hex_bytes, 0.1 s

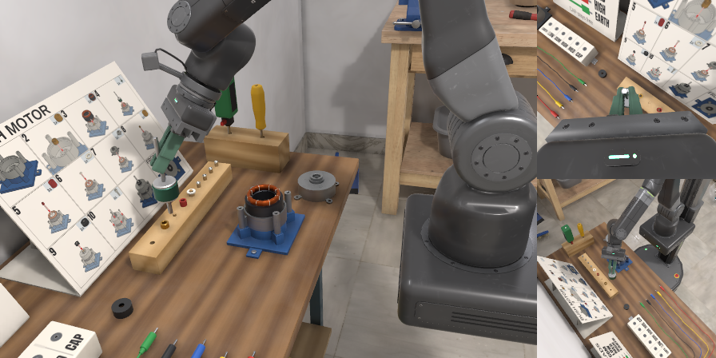R -207 385 702, -56 80 -23, -38 0 93, 7. Camera 579, -4 52 85, 100 7 0

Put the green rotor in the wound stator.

7357EF71F7D7808847FFF
